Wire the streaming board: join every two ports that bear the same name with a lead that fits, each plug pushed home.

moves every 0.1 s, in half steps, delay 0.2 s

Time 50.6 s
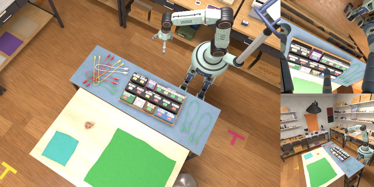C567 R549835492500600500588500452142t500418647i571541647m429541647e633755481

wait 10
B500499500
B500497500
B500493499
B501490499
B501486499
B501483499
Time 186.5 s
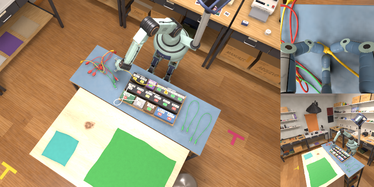C567 R459903484468582548545558432016t500484632i515506632m485505632e520783487

Ri495499500m505500500
Ri496500501m501503501
Ri500502500m501502500
R498506504t500504498i495499497m506500497
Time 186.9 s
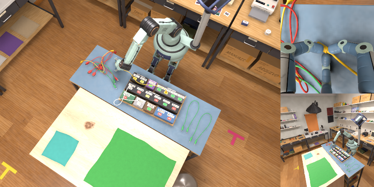C567 R459903484468582548545558432011t500483632i511504632m488504632e520784487

R498498504
R500490503m506499497
R498480501t500503499i494499497m507498496
R500472500i494498497m506498497
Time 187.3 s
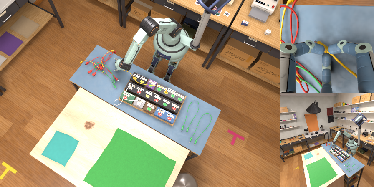C567 R459902485468582548545558432009t500486631i510504632m489504632e520783487

R500464500t500503499i493498496m507497496
R500464500t500503499i492497495m508497495
R500476500t500504499m509496495
R500492500t500504499i490496494m510496494
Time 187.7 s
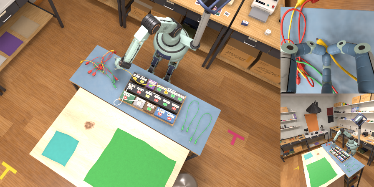C567 R459896485468581548545558432005t500488630i509504632m491504632e522780489

Rt500504498i489496493m510495493
Rt500504499i488496492m511495492
R502494499t500504498i487495491m512495491
R506470495494500499500t500504498m513495491
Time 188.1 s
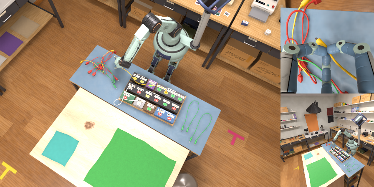C567 R459894485468581548545558432002t500491629i509502632m491503632e524779490

R511442489489500499500t500505498i486495490m514494490
R526426477484500492500t500505497i485494489m515494489
R540422466478500484500t500506497i484494488m516493488
R546432459474498477500t500507496i483493487m517493487
